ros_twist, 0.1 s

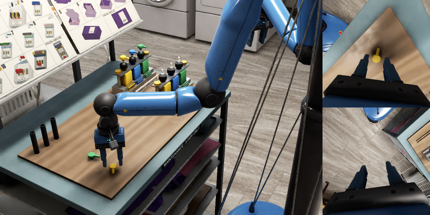R 300 -337 205, 14 -8 -99, 48 88 0, 53. L 387 490 51, 0 0 -100, 73 68 0, 42. Base. Camera -419 1220 941, 53 -66 -54, -79 -61 -3

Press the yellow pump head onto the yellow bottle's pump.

right_twist: {linear: {x: 0.000, y: 0.000, z: 0.000}, angular: {x: 0.00, y: 0.00, z: 0.00}}
right_gripper: {position: 0.053}
left_twist: {linear: {x: -0.001, y: -0.001, z: -0.068}, angular: {x: 0.00, y: 0.00, z: 0.00}}
left_gripper: {position: 0.042}
cmd_vel: {linear: {x: 0.000, y: 0.000}, angular: {z: 0.00}}
